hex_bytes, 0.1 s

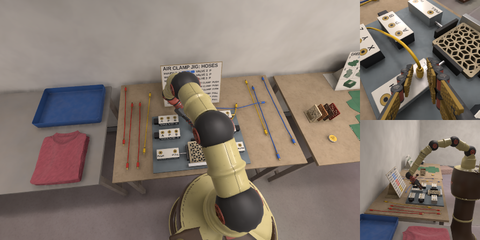R 113 1016 573, 64 68 -36, -49 0 -87, 28. Base. Camera 1101, 0 86 51, 100 0 0

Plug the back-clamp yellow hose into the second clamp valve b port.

80B7FB7A9800800800CA2800800800
